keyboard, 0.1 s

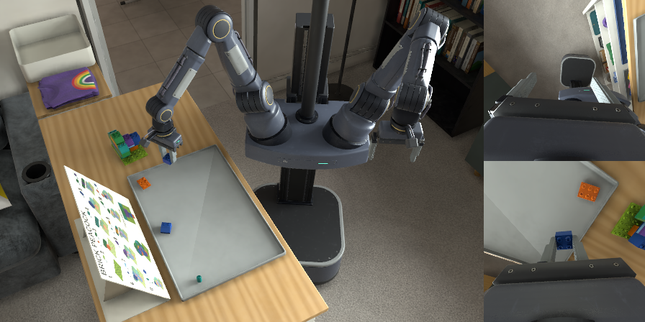R -271 1235 1118, 0 100 0, -85 0 53, 30. L 426 1038 936, 0 100 0, -100 0 7, 110. Base. Camera 1348, -1 75 66, 100 1 0

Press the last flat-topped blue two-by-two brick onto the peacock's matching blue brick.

R> a18 w17 e3 x30
